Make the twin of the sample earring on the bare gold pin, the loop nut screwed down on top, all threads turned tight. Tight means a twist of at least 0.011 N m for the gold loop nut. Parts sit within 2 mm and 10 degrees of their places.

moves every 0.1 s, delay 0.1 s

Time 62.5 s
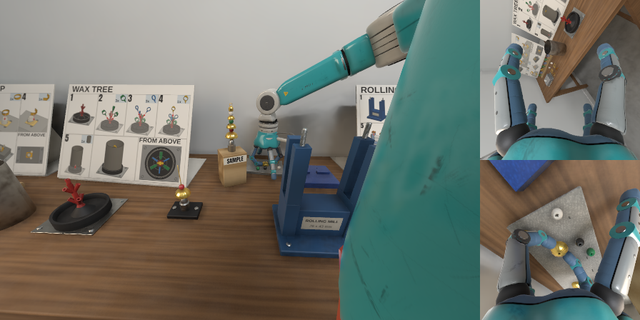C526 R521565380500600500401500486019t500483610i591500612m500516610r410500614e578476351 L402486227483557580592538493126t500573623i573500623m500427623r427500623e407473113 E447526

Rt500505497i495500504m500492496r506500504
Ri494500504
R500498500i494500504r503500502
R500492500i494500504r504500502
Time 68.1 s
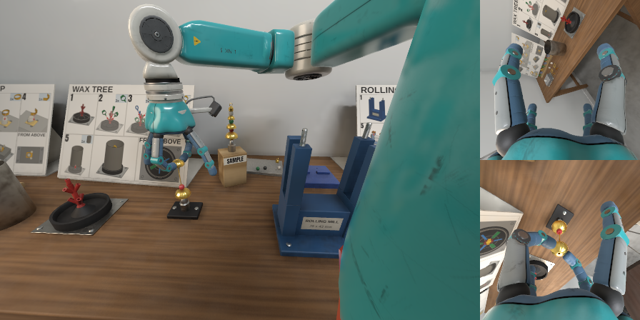C526 R468536326500600500470500404019t500483610i577500622m500516611r423500621e536484354 L402486227483557580592538493126t500573623i573500623m500427623r427500623e407473113 E447526

R501503500
R501504500
R501504500
R501504500
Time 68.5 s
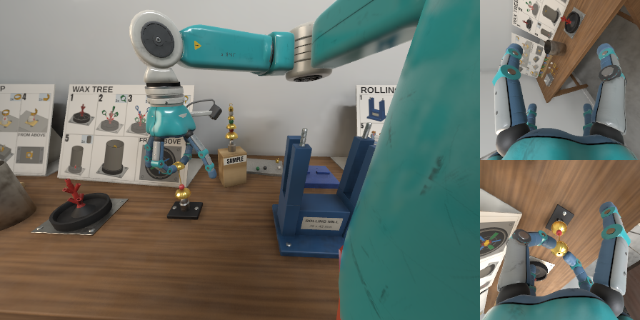C526 R468538326500600500470500404019t500484611i575500622m500516610r425500622e536485353 L402486227483557580592538493126t500573623i573500623m500427623r427500623e407473113 E447526

R500505500
R500505500
R501505500
R501504500
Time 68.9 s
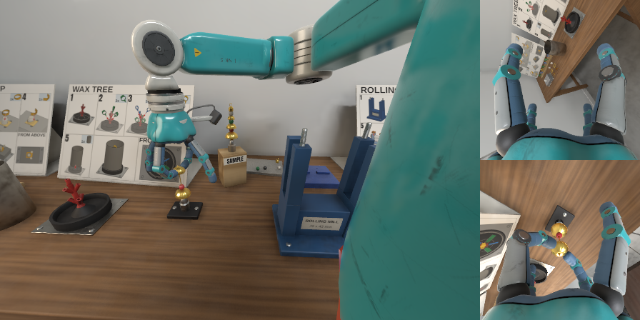C526 R468541326500600500470500404019t500484611i576500622m500516610r425500622e536486353 L402486227483557580592538493126t500573623i573500623m500427623r427500623e407473113 E447526

R501504500
R501505500
R501505500
R501505500
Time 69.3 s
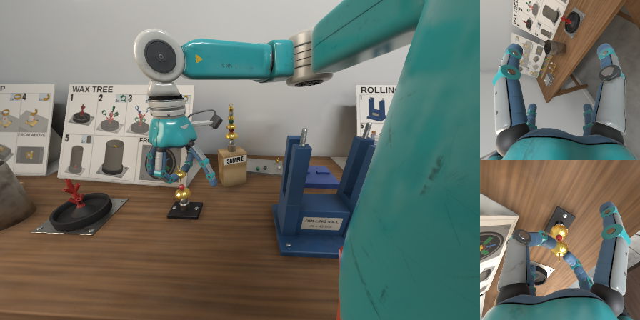C526 R468543326500600500470500404019t500484611i576500622m500516610r425500622e537488353 L402486227483557580592538493126t500573623i573500623m500427623r427500623e407473113 E447526

R500505500
R500505500
R500504500
R501504500
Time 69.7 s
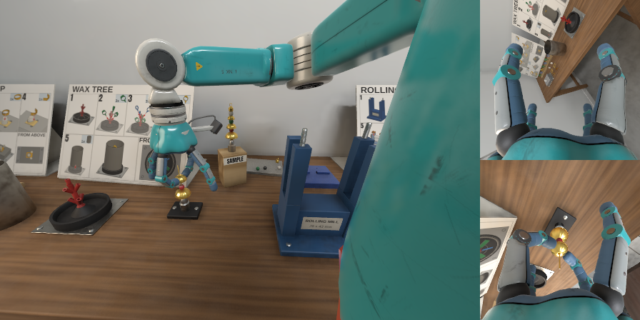C526 R468546326500600500470500404019t500484611i576500622m500516610r425500622e537489353 L402486227483557580592538493126t500573623i573500623m500427623r427500623e407473113 E447526

R501504500
R500505500
R500504500
R501503500
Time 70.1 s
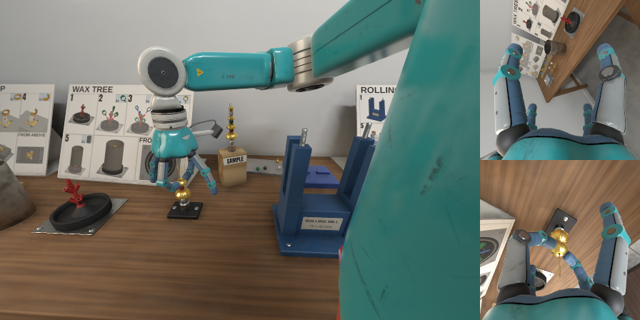C526 R468548326500600500470500404019t500484611i576500622m500516610r425500622e537490352 L402486227483557580592538493126t500573623i573500623m500427623r427500623e407473113 E447526

R501502500
R500499500
hold
hold
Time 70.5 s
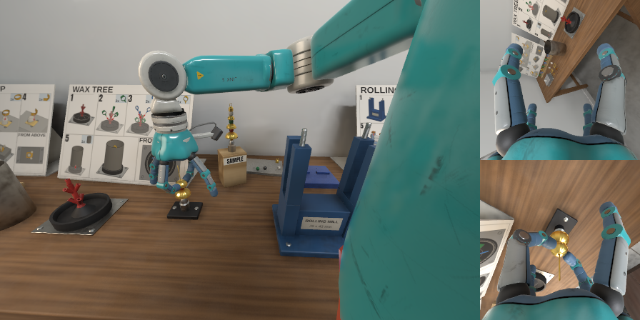C526 R468548326500600500471500404018t500484611i576500622m500516610r425500622e536490352 L402486227483557580592538493126t500573623i573500623m500427623r427500623e407473113 E447526

R501498500
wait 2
Rm500492496
Rt500502499m500496499
Rt500499500m500501500
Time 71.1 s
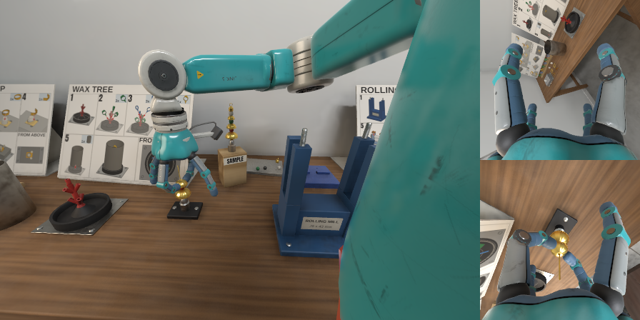C526 R468548326500600500470500404018t500484611i576500622m500516610r425500622e537490352 L402486227483557580592538493126t500573623i573500623m500427623r427500623e407473113 E447526

Rt500498500m500502500
Rt500496500m500503499
Rt500496500m500504500
Rt500495500i508500496m500505500r492500496
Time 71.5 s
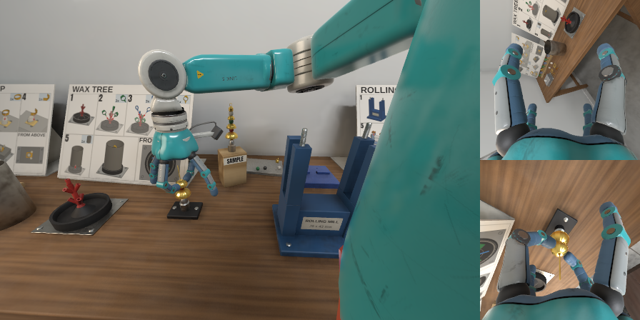C526 R468548326500600500470500404023t500481611i576500622m500518610r425500622e537490352 L402486227483557580592538493126t500573623i573500623m500427623r427500623e407473113 E447526

Ri514500492m500504501r489500494
Ri514500492r486500492
Rt500499500i511500493r489500493
Ri508500494r489500493
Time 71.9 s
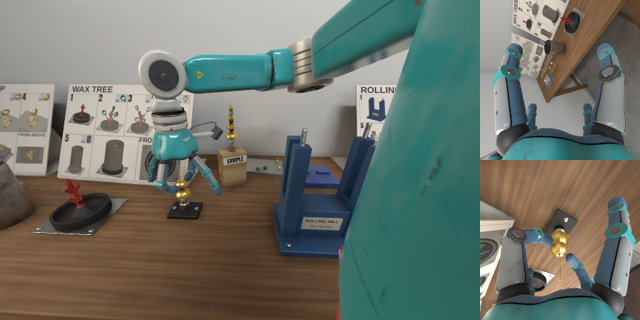C526 R468548326500600500470500404031t500478611i588500615m500522611r414500616e537490352 L402486227483557580592538493126t500573623i573500623m500427623r427500623e407473113 E447526

Ri507500495m500501500r492500495
Rr494500496
R500494500
R500487500t500502500i501500499m500499500r499500499
